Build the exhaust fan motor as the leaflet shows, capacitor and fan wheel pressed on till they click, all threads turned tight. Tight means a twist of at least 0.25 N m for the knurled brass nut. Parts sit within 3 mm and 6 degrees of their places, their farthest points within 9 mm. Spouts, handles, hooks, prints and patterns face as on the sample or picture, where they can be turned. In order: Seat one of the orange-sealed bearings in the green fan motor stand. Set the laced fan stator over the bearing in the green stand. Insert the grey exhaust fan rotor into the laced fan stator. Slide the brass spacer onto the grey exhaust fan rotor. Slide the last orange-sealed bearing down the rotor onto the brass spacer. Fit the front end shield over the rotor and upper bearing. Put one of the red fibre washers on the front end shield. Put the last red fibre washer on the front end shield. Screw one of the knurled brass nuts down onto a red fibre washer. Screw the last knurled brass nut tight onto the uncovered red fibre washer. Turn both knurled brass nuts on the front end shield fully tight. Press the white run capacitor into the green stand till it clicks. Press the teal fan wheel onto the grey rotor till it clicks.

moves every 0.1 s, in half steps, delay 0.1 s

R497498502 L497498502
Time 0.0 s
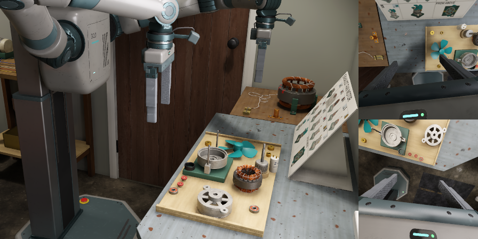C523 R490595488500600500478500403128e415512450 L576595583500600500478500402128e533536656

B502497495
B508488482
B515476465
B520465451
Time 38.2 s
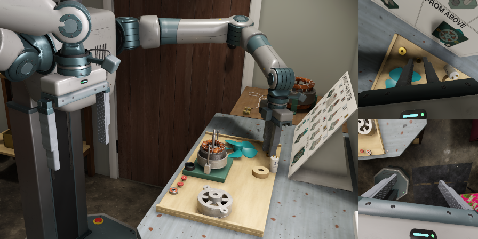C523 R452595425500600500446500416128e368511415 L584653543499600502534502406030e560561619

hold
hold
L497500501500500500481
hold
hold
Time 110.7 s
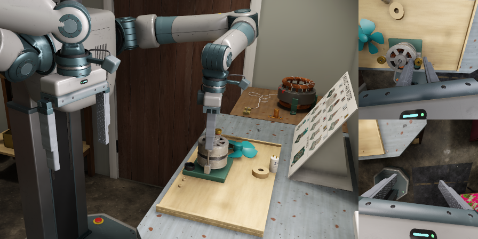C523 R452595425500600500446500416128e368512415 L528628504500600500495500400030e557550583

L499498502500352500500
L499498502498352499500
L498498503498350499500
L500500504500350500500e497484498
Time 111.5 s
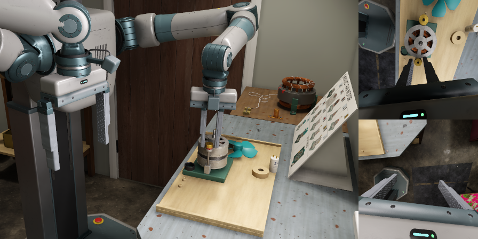C523 R452595425500600500446500416128e368512415 L528628504500600501600500504030e556544583

L499498502500352500500e495480497
L499498502500352500500
L501498503501350498500
L499498502501350498500
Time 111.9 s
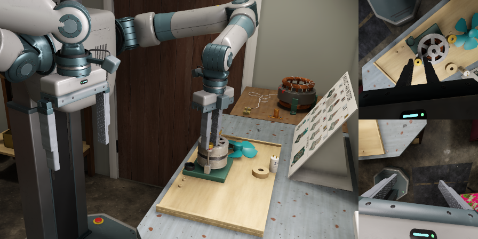C523 R452595425500600500446500416128e368512415 L527628504499600500566500575030e555542582

L500498504501350498500
L500498504498350499500e492474495
L498498503498350499500
L499498502500350500500
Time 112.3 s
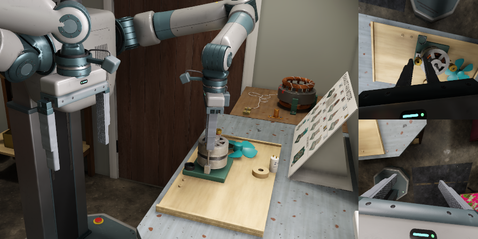C523 R452595425500600500446500416128e368512415 L527628504500600500489500599030e554538582

L499498502500366500500
L501498503500442500500
L501498503500532500470
L501498503500600500500e506518501
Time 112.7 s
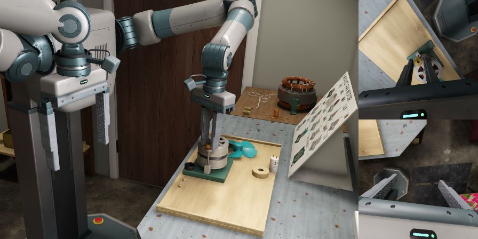C523 R451595425500600500446500416128e368512415 L527628504500600500436500577029e553534581

L501498503500634500500
L499498502500646500500
L498500503500648500500
L500500504500650500500e508528503
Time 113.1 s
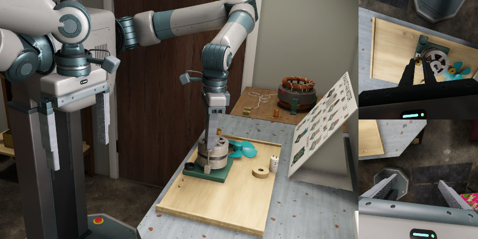C523 R452595425500600500446500416128e368512415 L527628504500600500501500600022e554537582

L500500504500650500500
L500500504500652500500
L500498504500652500500e504522500
L500498504500650500500
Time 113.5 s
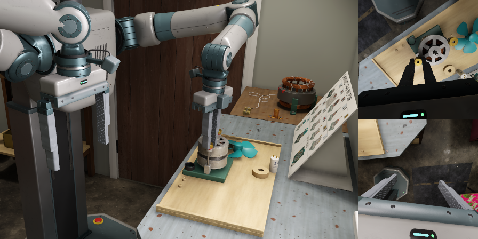C523 R451595425500600500446500416128e368512415 L527628504500600500575500567022e555542582

L500500504500650500500
L500500504500650500500
L500500504500650500500e504520498
L500500504500652500500
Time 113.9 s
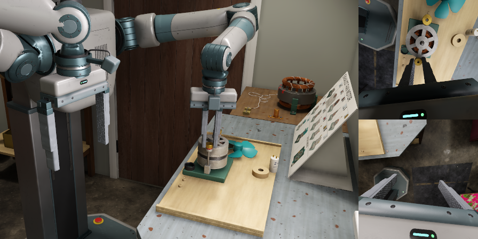C523 R451595425500600500446500416128e368512415 L527628504500600500599500490022e556545583

L500498504500652500500
L500500504500652500500e503518499
L500500504500650500500
L500500504500650500500
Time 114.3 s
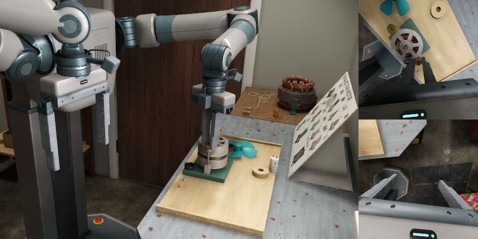C523 R452595425500600500446500416128e368511415 L527628504500600500559500419022e556548583

L501500503500650500500
L501500503500650500500e500512496
L501500503500650500500
L501500503500652500500
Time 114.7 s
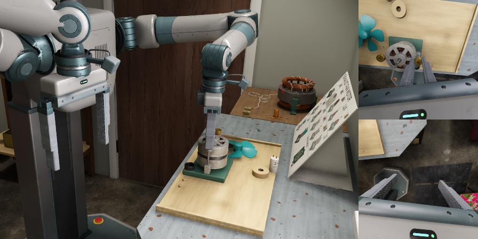C523 R452595425500600500446500416128e368512415 L527628504500600500481500402022e557550583

L501500503500652500500
L501500503500652500500
L501500503500650500500e501510498
L501500503500650500500
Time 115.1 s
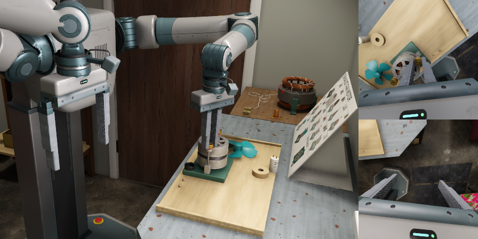C523 R452595425500600500446500416128e368512415 L527628504500600500414500449022e557552583

L501500503500642500500
L501498503500604500500
L501498503500560500500
hold
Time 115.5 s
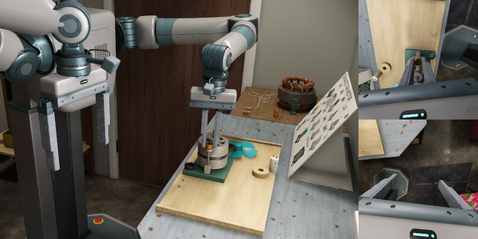C523 R452595425500600500446500416128e368512415 L527628504500600500401500516022e557554583

hold
hold
hold
L501498503500454500510
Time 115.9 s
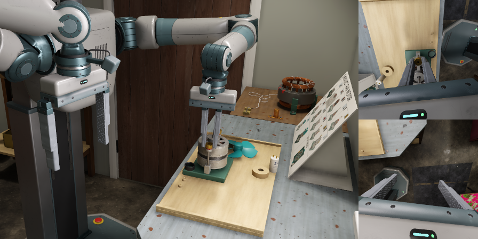C523 R451595425500600500446500416128e368512415 L527628504500600500403500523022e557554583

L501498503498408499508e498492496
L501498503498372499500
L498498503500358500500
L498498503500352500500e498488496
